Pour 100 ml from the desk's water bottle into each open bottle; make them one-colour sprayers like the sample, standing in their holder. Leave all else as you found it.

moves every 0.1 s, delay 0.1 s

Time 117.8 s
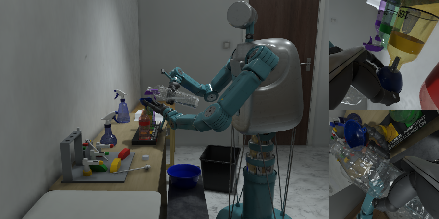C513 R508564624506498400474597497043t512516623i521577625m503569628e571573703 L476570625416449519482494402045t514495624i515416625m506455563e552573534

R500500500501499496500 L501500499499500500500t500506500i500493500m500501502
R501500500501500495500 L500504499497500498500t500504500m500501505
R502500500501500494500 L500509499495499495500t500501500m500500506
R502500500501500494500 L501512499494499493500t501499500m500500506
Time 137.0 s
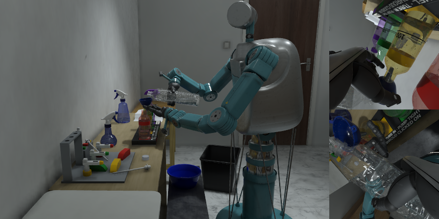C513 R509567624507499400483598498041t514516623i521576625m504568629e570573703 L476579624409466523482483403050t515498624i515409625m506456574e557576532

R500501500500500504500
R499501500500500503500
R499501500500500502500
R499501500500500501500
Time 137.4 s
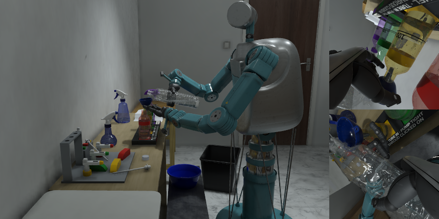C513 R509568624507498400477597497041t514516623i521576625m504568629e571574703 L476579624409466523482483403050t515498624i515409625m506456574e557576532

R500500500500500501500
hold
hold
hold
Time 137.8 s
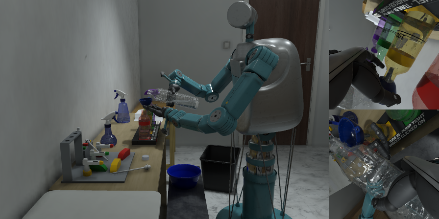C513 R509568624507498400476597496041t514516623i521576625m504568629e572574703 L476579624409466523482483403050t515498624i515409625m506456574e557576532

hold
hold
hold
hold
